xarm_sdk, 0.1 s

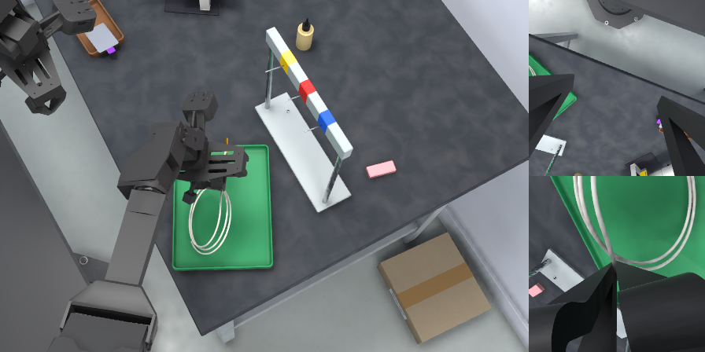R 455 -132 113, 29 -18 -94, -73 59 -34, 1. L 274 83 277, -3 -1 -100, -5 100 -1, 66. Camera 282 -471 1105, 23 29 -93, 84 -54 3
right.set_servo_cartesian([455.1, -131.6, 113.4, -160.2, 2.1, -128.0])
right.set_gripper_position(9)
left.set_servo_cartesian([274.1, 82.6, 276.5, -179.3, -1.5, -177.1])
left.set_gripper_position(850)

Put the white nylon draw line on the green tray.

right.set_servo_cartesian([480.4, -141.5, 90.0, -160.2, -2.9, -128.1])
right.set_gripper_position(0)
